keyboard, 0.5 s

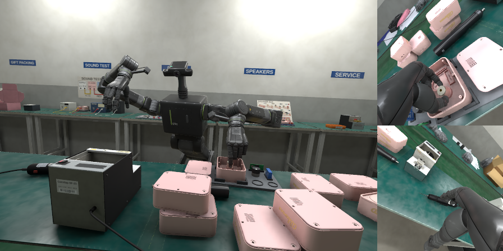R -296 69 794, 0 100 0, -16 0 -99, 96, tips 15 -12 123, 21 106 124, 4 106 125, -13 107 122, -28 104 102. L 172 251 655, 0 100 0, 17 0 99, 13, tips 15 -28 124, 15 -67 125, 6 -45 63, -10 -43 56, -22 -42 51. Base. Camera 303, 1 17 98, 100 -5 0

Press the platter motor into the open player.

L> r19 x10 thumb 0 -7 0 index 0 7 0 middle 0 1 12 ring 0 3 10 little 1 3 9
